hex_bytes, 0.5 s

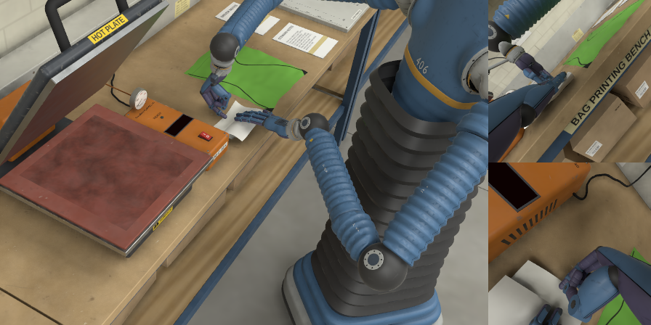R 74 1284 1606, 47 84 -27, -73 54 41, 0, tips 22 47 90, 15 42 142, 7 34 81, -9 31 71. L 217 1332 1533, -21 96 18, 73 28 -62, 31, tips 62 -120 84, 27 -160 111, 4 -172 118, -18 -163 112. Camera 2157, 7 68 73, 99 -11 0

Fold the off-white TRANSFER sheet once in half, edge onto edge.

800800800800800800FFF80080080080080080080080080080080080083B8637E37E380C7FBBCF800800800800800800800800800800800800
